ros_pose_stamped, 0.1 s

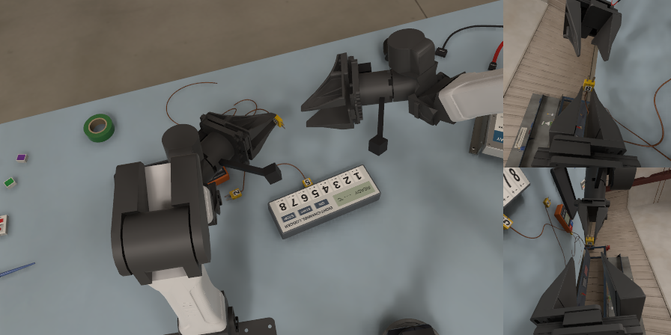R 403 78 978, 20 96 -20, 3 20 98, 47. L 409 149 973, 72 -68 -14, -22 -4 -97, 15. Camera -81 196 1670, 50 0 -87, -14 -99 -8
right_pose: {position: {x: 0.4033, y: 0.0781, z: 0.9783}, orientation: {x: 0.076, y: 0.771, z: 0.628, w: 0.070}}
right_gripper: {position: 0.0467}
left_pose: {position: {x: 0.4092, y: 0.1486, z: 0.9732}, orientation: {x: -0.359, y: 0.663, z: -0.626, w: 0.201}}
left_gripper: {position: 0.0148}

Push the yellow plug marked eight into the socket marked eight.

right_pose: {position: {x: 0.3925, y: 0.0644, z: 0.9738}, orientation: {x: -0.010, y: 0.799, z: 0.582, w: 0.151}}
right_gripper: {position: 0.0747}
left_pose: {position: {x: 0.4030, y: 0.1555, z: 0.9633}, orientation: {x: -0.382, y: 0.696, z: -0.556, w: 0.247}}
left_gripper: {position: 0.0048}
